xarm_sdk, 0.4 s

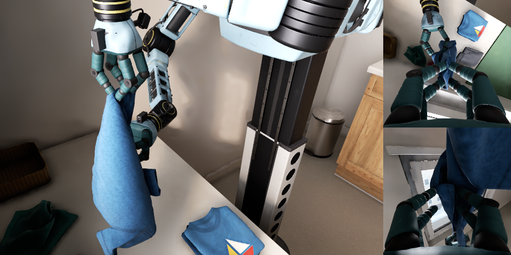R 536 8 330, 86 50 9, -50 87 0, 38, tips 19 -27 131, 19 27 131, -19 27 131, -19 -27 131. L 525 50 506, 0 0 -100, -39 92 0, 0, tips 18 9 128, 19 -7 128, -19 -9 129, -19 7 128. Base. Camera 728 520 759, -51 -65 -56, -79 61 3
right.set_servo_cartesian([536.1, 8.3, 329.8, -1.8, 84.8, 28.3])
right.set_gripper_position(289)
right.move_thumb(18.6, -27.0, 131.1)
right.move_index(18.6, 27.2, 131.2)
right.move_middle(-18.6, 26.8, 131.2)
right.move_ring(-18.6, -26.9, 131.2)
left.set_servo_cartesian([525.2, 49.9, 505.7, -180.0, -0.3, -157.0])
left.set_gripper_position(0)
left.move_thumb(17.8, 9.1, 128.4)
left.move_index(18.6, -7.1, 128.2)
left.move_middle(-18.6, -8.9, 128.6)
left.move_ring(-18.6, 7.1, 128.3)
base.move(0.0, 0.0, 0.0)

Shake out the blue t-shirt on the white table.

right.set_servo_cartesian([538.8, 10.0, 332.1, 0.9, 86.0, 35.6])
right.set_gripper_position(334)
right.move_thumb(18.6, -30.0, 131.1)
right.move_index(18.6, 30.2, 131.2)
right.move_middle(-18.6, 29.8, 131.2)
right.move_ring(-18.6, -29.9, 131.2)
left.set_servo_cartesian([525.2, 49.8, 505.8, -179.9, -0.3, -156.9])
left.move_thumb(18.6, -7.6, 119.6)
left.move_index(18.6, 18.2, 112.4)
left.move_middle(-18.6, 17.6, 111.7)
left.move_ring(-18.6, -18.6, 111.5)
base.move(-0.1, -0.1, 0.0)
